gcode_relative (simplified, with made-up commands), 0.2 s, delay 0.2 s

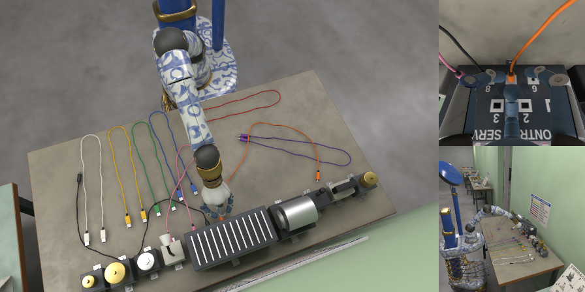R 683 -94 56, 55 1 -84, 41 87 28, 34, tips 0 -20 141, 29 17 147, 18 -10 95. Base. Camera 858 -187 1086, -37 15 -92, 33 94 2

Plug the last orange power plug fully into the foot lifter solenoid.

G91 G1 X-27.1 Y-0.4 Z19.5 A0.0 B0.0 C0.0 S33.7
